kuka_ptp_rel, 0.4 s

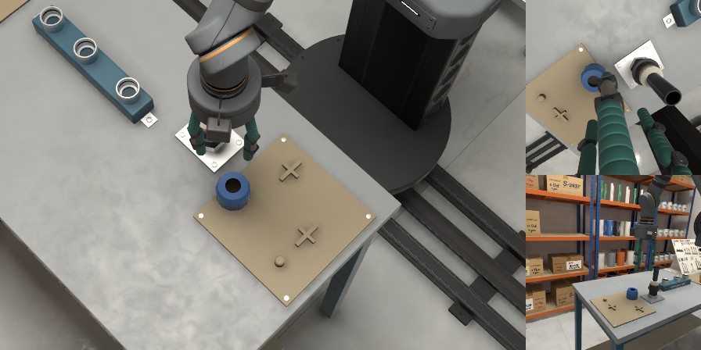R joints -12 10 20 126 -10 40 -17, 500 43 169, -1 0 -100, 15 -99 0, 69. Torso joints 762. Camera 882 445 1404, -28 -24 -93, -70 71 3

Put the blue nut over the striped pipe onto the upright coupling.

PTP_REL {A1 -0.15, A2 -3.40, A3 10.75, A4 0.01, A5 3.48, A6 -12.38, A7 -8.73}
GRIP(72.6)
